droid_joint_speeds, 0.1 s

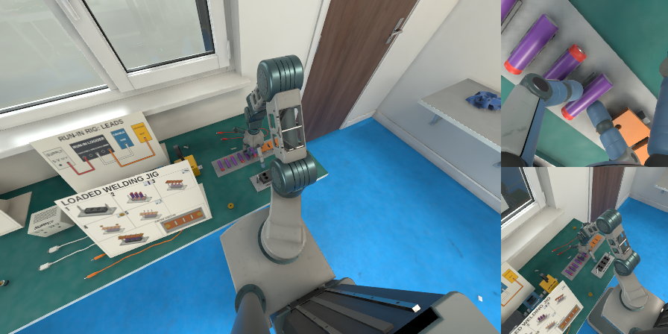R joints 32 -30 30 122 0 28 83, 530 -102 29, 0 0 -100, 7 -100 0, 14, tips 0 -16 158, 113 0 148, 0 17 158, -112 0 148. Torso joints 538. Base. Head -23 57. Camera 5 136 766, 50 -21 -84, -39 -92 0

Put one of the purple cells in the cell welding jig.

[0.08, -0.12, -0.10, -0.09, 0.00, 0.20, -0.78, 1.00, 0.000, 0.000, 0.000, 0.013, 0.000, -0.011, 0.000, 0.000, 0.000, 0.000, 0.000, 0.000, 0.000, 0.000, 0.000, 0.00, 0.00, 0.00]
